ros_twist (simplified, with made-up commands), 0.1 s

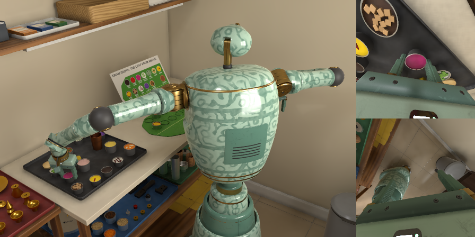R 339 -389 92, 0 0 -100, 0 -100 0, 110. L 149 717 28, 19 -9 -98, 39 92 -1, 50. Base. Camera -1211 535 994, 85 -21 -47, -25 -97 -3

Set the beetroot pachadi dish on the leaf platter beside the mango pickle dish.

right_twist: {linear: {x: 0.000, y: 0.000, z: 0.000}, angular: {x: 0.00, y: 0.00, z: 0.00}}
right_gripper: {position: 0.110}
left_twist: {linear: {x: 0.000, y: 0.000, z: 0.000}, angular: {x: 0.00, y: 0.00, z: 0.00}}
left_gripper: {position: 0.042}
cmd_vel: {linear: {x: 0.000, y: 0.000}, angular: {z: 0.00}}
